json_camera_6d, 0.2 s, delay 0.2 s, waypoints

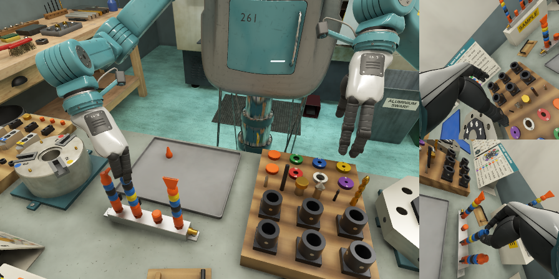R -172 67 494, 2 77 63, 57 51 -64, 6, tips 14 32 124, 16 62 126, 7 44 64. L 251 -19 465, 2 77 63, 28 -61 74, 96, tips 15 12 123, 21 -106 124, 4 -106 125. Base. Camera 533, -2 -77 -63
{"right": {"position": [-0.172, 0.067, 0.494], "rotation": [0.820, -0.376, 0.432, 0.572, 0.511, -0.641], "gripper": 0.006, "thumb": [0.014, 0.032, 0.124], "index": [0.016, 0.062, 0.126], "middle": [0.007, 0.044, 0.064]}, "left": {"position": [0.251, -0.019, 0.465], "rotation": [-0.959, -0.160, 0.233, 0.282, -0.612, 0.739], "gripper": 0.096, "thumb": [0.015, 0.012, 0.123], "index": [0.021, -0.106, 0.124], "middle": [0.004, -0.106, 0.125]}, "base": [0.000, 0.000, 0.000]}

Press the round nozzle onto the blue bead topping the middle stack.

{"right": {"position": [-0.165, 0.028, 0.517], "rotation": [0.811, -0.385, 0.440, 0.584, 0.503, -0.637], "gripper": 0.019, "thumb": [0.015, 0.023, 0.124], "index": [0.016, 0.071, 0.126], "middle": [0.006, 0.043, 0.071]}, "left": {"position": [0.251, -0.020, 0.465], "rotation": [-0.959, -0.160, 0.234, 0.282, -0.612, 0.739], "gripper": 0.096, "thumb": [0.015, 0.012, 0.123], "index": [0.021, -0.106, 0.124], "middle": [0.004, -0.106, 0.125]}, "base": [-0.001, 0.000, 0.000]}
